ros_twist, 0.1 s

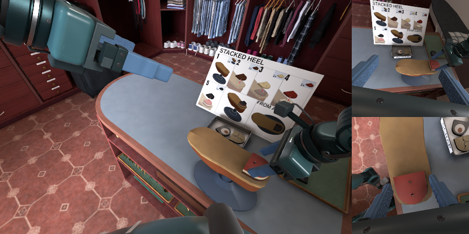R 382 -134 200, 21 40 -89, 89 -45 1, 67. L 350 128 455, 62 -56 -56, -66 -75 1, 110. Base. Camera 110 18 572, 71 16 -69, 22 -97 0

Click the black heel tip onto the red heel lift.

right_twist: {linear: {x: 0.062, y: -0.180, z: 0.031}, angular: {x: 0.00, y: 0.00, z: 0.00}}
right_gripper: {position: 0.070}
left_twist: {linear: {x: 0.000, y: 0.000, z: 0.000}, angular: {x: 0.00, y: 0.00, z: 0.00}}
left_gripper: {position: 0.110}
cmd_vel: {linear: {x: 0.000, y: 0.000}, angular: {z: 0.00}}
